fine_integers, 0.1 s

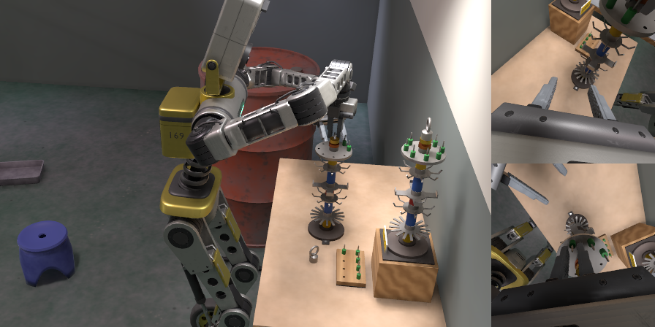R 396 41 339, 0 0 -100, 97 -25 0, 16. L 406 158 248, 28 -67 -68, -92 -39 0, 56. Base. Camera 339 -1601 1205, -11 85 -52, 99 14 1
39597,4093,33904,-24840,-19193,-24,1598,40551,15817,24770,21165,-14026,9172,5644,0,0,0

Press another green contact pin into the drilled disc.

39601,4106,36003,-24838,-19196,-47,1598,40541,15836,24777,21165,-14026,9173,5644,-17,3,-3
